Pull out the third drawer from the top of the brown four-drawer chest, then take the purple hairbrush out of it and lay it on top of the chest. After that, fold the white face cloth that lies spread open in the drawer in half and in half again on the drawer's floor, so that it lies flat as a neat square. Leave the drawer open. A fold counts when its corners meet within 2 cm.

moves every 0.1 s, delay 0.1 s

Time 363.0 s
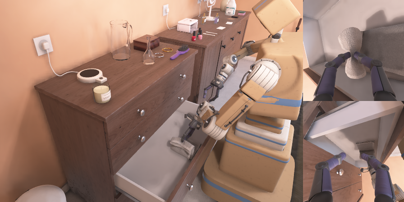C533 R601698570448577462558499419038t500472646i500527647e682628629 L553725495447579469548558565004t500509646i500488648e581660445

L515519517493500505500
L514519516494500505500
L512519514496500504500
L510517512497500503500
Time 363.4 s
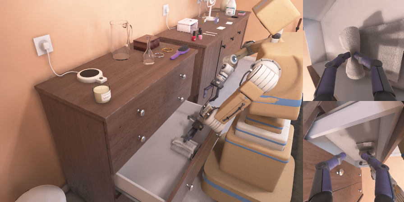C533 R601698570448577462558499419038t500472646i500527647e682628629 L559734502441571461543568559004t500508646i500487648e588661464

L508513508498500502500
L506508505499500501500
L503504502
L501500500500500500500
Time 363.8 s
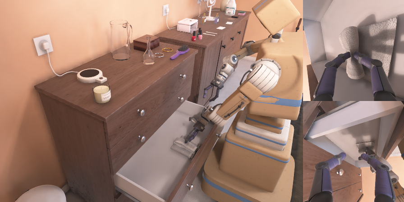C533 R601698570448577462558499419038t500472646i500527647e682628629 L561738505440569459542571557004t500508646i500487648e593661471

L500499499
hold
hold
hold
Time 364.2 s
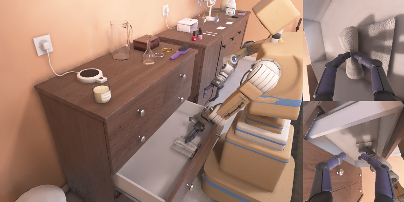C533 R601698570448577462558499419038t500472646i500527647e682628629 L561738505440569459542571557004t500508646i500487648e593661471

hold
L500499498
L499499497
hold
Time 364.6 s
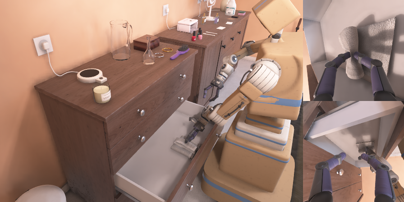C533 R601698570448577462558499419038t500472646i500527647e682628629 L561738505440569459542571557004t500508646i500487648e593661471

hold
hold
Lt500494497i500513494
Lt500504499i500502497
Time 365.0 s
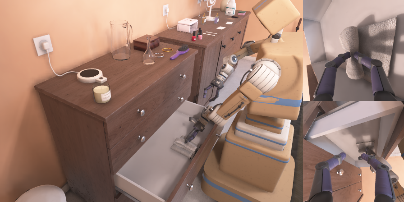C533 R601698570448577462558499419038t500472646i500527647e682628629 L561738505440569459542571557004t500508646i500487648e593661471

Lt500515500i500490499
Lt500518500i500486499
Lt500516500i500484500
Lt500508500i500491500
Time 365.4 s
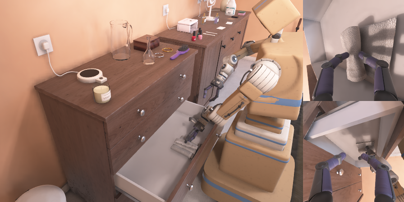C533 R601698570448577462558499419038t500472646i500527647e682628629 L561738505440569459542571557033t500526646i500476647e593661471

Lt500502500i500497500
hold
L501499499
L501499500
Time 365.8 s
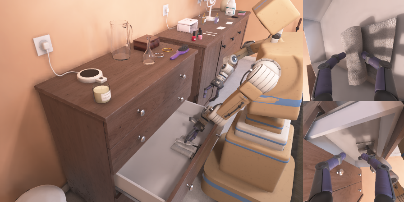C533 R601698570448577462558499419038t500472646i500527647e682628629 L561738505440569459542571557038t500528646i500473647e593661471

L502499500
L502499501
L503498502
L503497503
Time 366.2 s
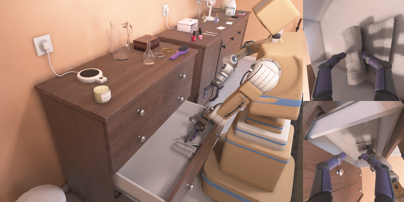C533 R601698570448577462558499419038t500472646i500527647e682628629 L562738506440569459542571557038t500528646i500473647e593661472

L503497502
L503498502
L503498502
L502498502
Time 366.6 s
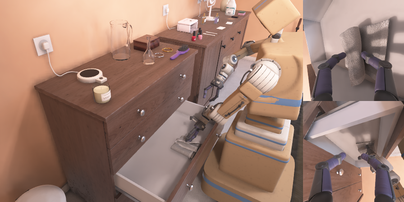C533 R601698570448577462558499419038t500472646i500527647e682628629 L563738508440569459542571557038t500528646i500473647e594660473

L502498501
hold
hold
hold
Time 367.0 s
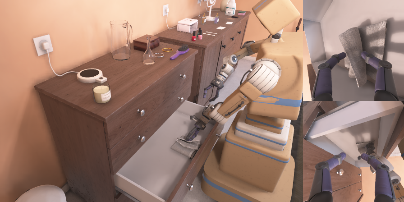C533 R601698570448577462558499419038t500472646i500527647e682628629 L563738508440569459542571557038t500528646i500473647e595660474

hold
hold
hold
hold
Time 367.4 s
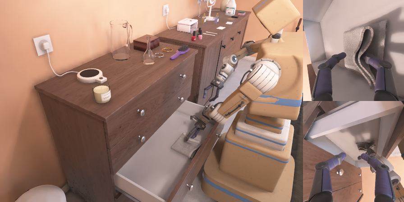C533 R601698570448577462558499419038t500472646i500527647e682628629 L563738508440569459542571557038t500528646i500473647e595660474

hold
hold
hold
hold
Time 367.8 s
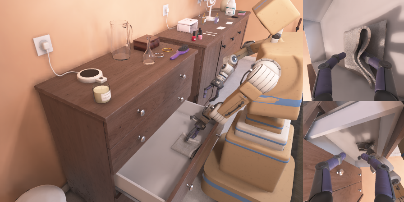C533 R601698570448577462558499419038t500472646i500527647e682628629 L563738508440569459542571557038t500528646i500473647e595660474

hold
hold
hold
L503499502501500500500
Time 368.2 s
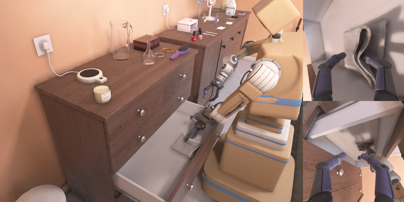C533 R601698570448577462558499419038t500472646i500527647e682628629 L563738508440569459542571557038t500528646i500473647e595660474

L506498506503500498500
L510498512506500496500
L513497516508500494500
L515492518511501492500
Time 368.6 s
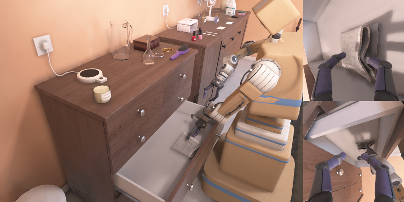C533 R601698570448577462558499419038t500472646i500527647e682628629 L567737513444574464545565562038t500528646i500473647e595660474

L514484516513500490500
L508471508515500489500
L500460500515500489500
L491454491515500489500
